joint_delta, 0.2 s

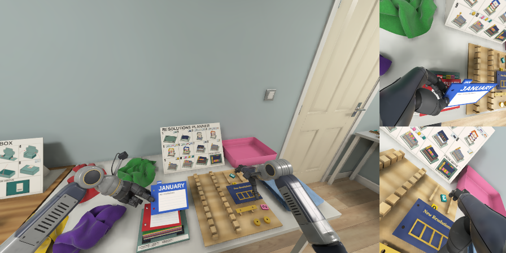R joints 69 50 -57 92 46 -79 0, 523 -397 75, 0 0 -100, 100 0 0, 96, tips 15 -36 106, 21 130 107, 4 130 108, -12 131 105, -30 123 86. L joints 43 64 -68 88 89 -80 78, 492 58 142, -39 -82 -43, -68 -6 73, 0, tips 15 -39 124, 24 -53 125, 7 -54 125, -10 -42 56, -22 -42 51. Torso joints 479. Base. Head -12 24. Camera 124 -20 615, 89 -19 -41, -21 -98 0

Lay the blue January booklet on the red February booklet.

R500499500500500501500500t500500500i500500500m500500500r500500500l499502497 L483529499421581418517500t502484494i498509496m499506497r500500500l501501501 E500500
